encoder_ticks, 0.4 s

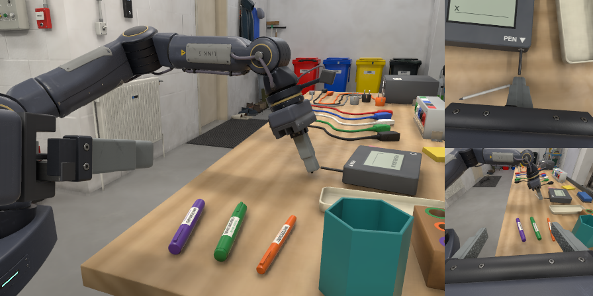R joints 12 14 6 113 61 65 52, 425 -76 163, 16 95 -27, 99 -15 8, 110. L joints 47 52 67 74 115 -63 -1, 632 333 24, 40 -14 -90, -32 -95 0, 0. Torso joints 398. Camera 599 -316 248, -20 94 -29, 98 21 -1
2185,2207,2111,3338,2746,2791,2634,110,2583,2642,2805,2886,3351,1332,2032,0,398

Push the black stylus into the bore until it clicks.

2186,2207,2111,3338,2746,2791,2634,110,2557,2656,2797,2853,3347,1324,2025,0,398
